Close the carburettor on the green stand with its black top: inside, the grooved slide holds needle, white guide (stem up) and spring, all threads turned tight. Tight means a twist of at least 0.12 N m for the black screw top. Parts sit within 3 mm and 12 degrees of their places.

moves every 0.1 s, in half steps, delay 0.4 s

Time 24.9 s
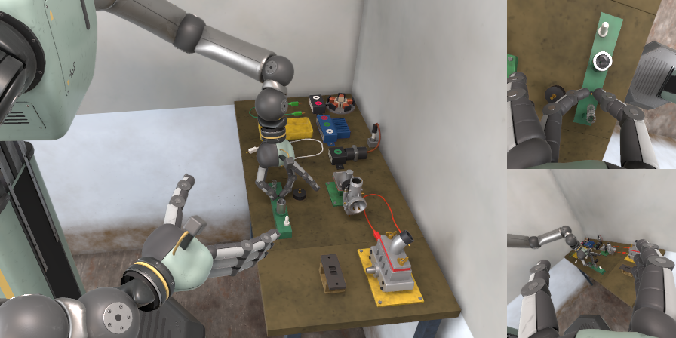C539 R485621375552514585578534447126t500425645i523574647m500574647r477574647e372624323 L510705479507597475404500470005t500512644i523405635m500490646r477405635e453628547

L497492503m500502500e504492505
L496490501e509486507
L498488501m500502499e509486507
L499490503t500498500m500502499e508488505
Le506490504
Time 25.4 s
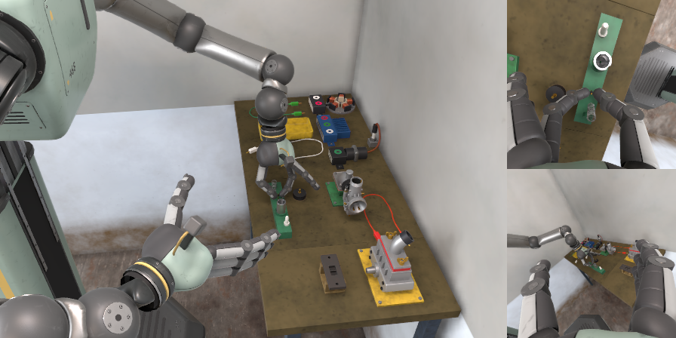C539 R485621375552514585578534447126t500425645i523574647m500574647r477574647e372624323 L510704479507597475404500470004t500512644i523405635m500490646r477405635e453628548

L498496501
Lt500498499
hold
L498498501
L498490501m500502499
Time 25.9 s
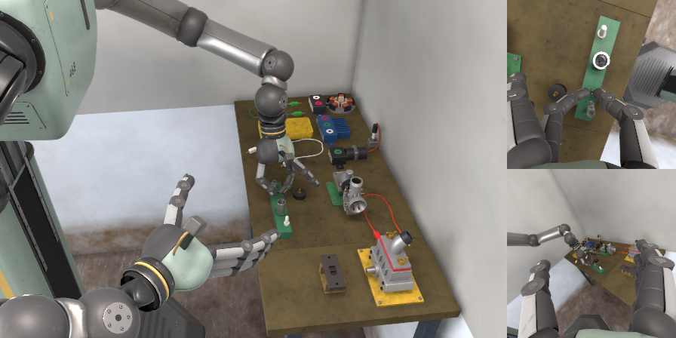C539 R485621375552514585578534447126t500425645i523574647m500574647r477574647e372624323 L510702479508597475405500470003t500511645i523405635m500490646r477405635e455625549

L498480501e509484507
L499468503e517470513
L498458501e521462516
L498444494e527454511
L498438484e536448504
